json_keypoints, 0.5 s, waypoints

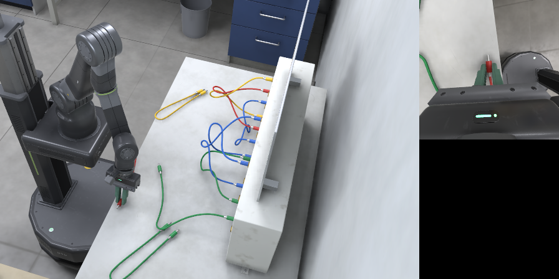R 349 -265 816, -3 -32 -95, -100 8 0, 12. Base. Camera 805 -1040 2190, -13 64 -76, 96 27 6
{"arm": {"points": [351.8, -226.6, 929.9, 364.8, -266.0, 816.1, 332.5, -263.5, 816.2]}, "base": [0.0, 0.0, 0.000]}

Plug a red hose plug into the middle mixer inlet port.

{"arm": {"points": [372.3, -215.3, 1091.2, 399.8, -244.4, 977.7, 382.3, -254.1, 977.7]}, "base": [0.2, 0.0, 0.000]}
